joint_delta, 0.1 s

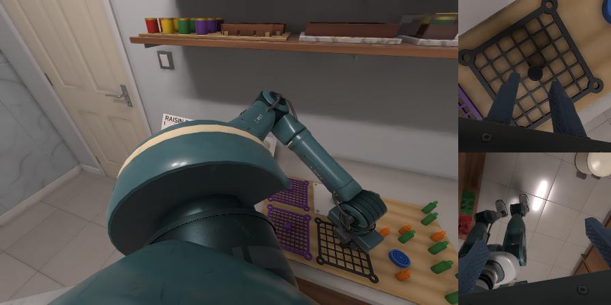R joints 10 131 22 115 -38 98 -147, 284 -305 478, 0 0 -100, 0 -100 0, 110. L joints 83 55 -113 116 -128 64 87, 441 249 70, 33 7 -94, 23 -97 1, 34. Torso joints 485. Base. Head 77 38. Camera 49 84 585, 18 77 -62, 97 -22 0

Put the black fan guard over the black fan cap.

L496496500492498495499500 B500500500 E500500
